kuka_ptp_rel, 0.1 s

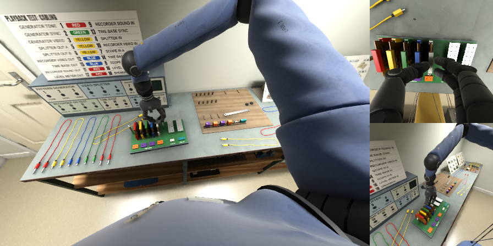R joints 107 7 -113 109 -68 9 -84, 628 104 128, 1 -5 -100, 8 -100 5, 9, tips 0 -15 174, 15 16 177, -15 16 177. Torso joints 703. Base. Head -7 52. Camera 133 -11 712, 61 -7 -79, -12 -99 0

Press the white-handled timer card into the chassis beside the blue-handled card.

PTP_REL {A1 0.38, A2 0.09, A3 0.34, A4 0.10, A5 -0.25, A6 0.46, A7 0.04}
GRIP(12.3)
SET_thumb({thumb_x 0.0, thumb_y -1.7, thumb_z 1.1})
SET_index({index_x 0.0, index_y 0.9, index_z 0.0})
SET_middle({middle_x 0.0, middle_y 0.9, middle_z 0.5})
